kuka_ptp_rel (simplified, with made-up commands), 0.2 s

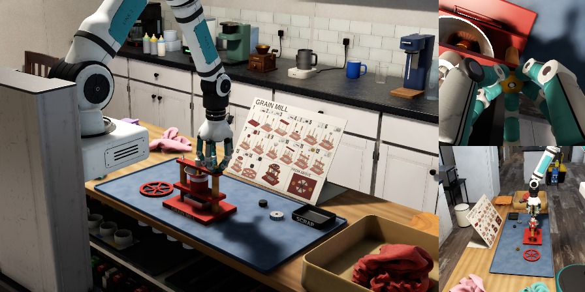R joints 4 35 119 0 27 126, 509 -27 178, 0 0 -100, -65 -76 0, 21, tips 0 -18 146, 17 -5 147, 12 15 147, -11 15 147, -17 -7 147. Torso joints 880. Base. Camera -710 -1021 804, 73 59 -34, 63 -78 0

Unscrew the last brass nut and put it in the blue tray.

PTP_REL {A1 -0.11, A2 0.07, A3 -0.15, A4 -0.40, A5 0.27, A6 -21.49}
GRIP(5.9)
SET_thumb({thumb_x 0.0, thumb_y 1.8, thumb_z -1.2})
SET_index({index_x -2.2, index_y 0.6, index_z -1.9})
SET_middle({middle_x -1.3, middle_y -2.0, middle_z -2.4})
SET_ring({ring_x 1.7, ring_y -2.2, ring_z -2.3})
SET_little({little_x 2.0, little_y 0.6, little_z -2.1})
